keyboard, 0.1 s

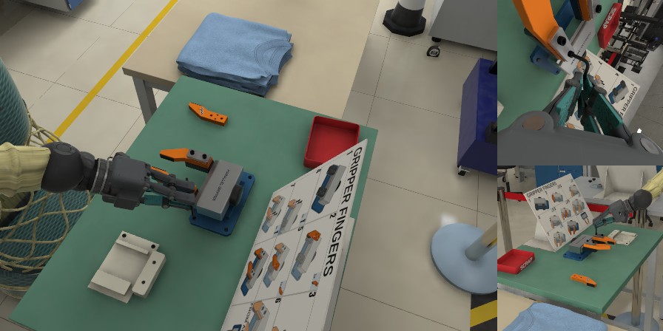R -111 665 410, 87 48 7, 47 -87 11, 4. Camera 787, 2 81 59, 100 -2 0

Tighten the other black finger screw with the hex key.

> d4 r1 q3 x4
